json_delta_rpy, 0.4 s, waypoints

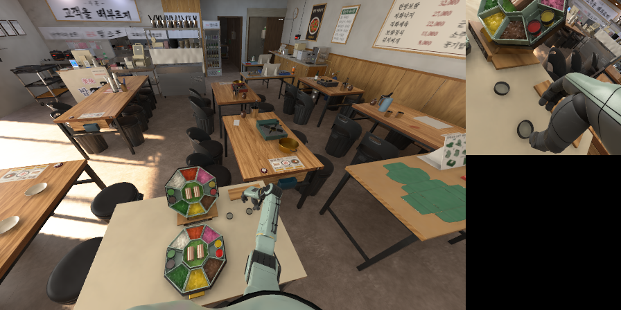R 600 308 895, 0 -1 -100, 20 98 -1, 57, tips 19 18 148, 31 95 150, 9 95 150, -13 48 80. Base. Head 38 40. Camera 97 52 1764, 60 47 -64, 61 -79 0

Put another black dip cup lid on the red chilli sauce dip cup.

{"arm": {"position": {"x": 1.2, "y": -2.9, "z": -50.0}, "rotation": {"roll": 0.3, "pitch": -0.5, "yaw": 0.0}, "thumb": {"thumb_x": 0.1, "thumb_y": -0.3, "thumb_z": 0.0}, "index": {"index_x": 0.0, "index_y": 0.2, "index_z": 0.0}, "middle": {"middle_x": 0.0, "middle_y": 0.1, "middle_z": 0.0}, "ring": {"ring_x": 0.0, "ring_y": 0.0, "ring_z": 0.1}}, "base": {"forward": 0.3, "left": 0.0, "turn_left": 0.0}}
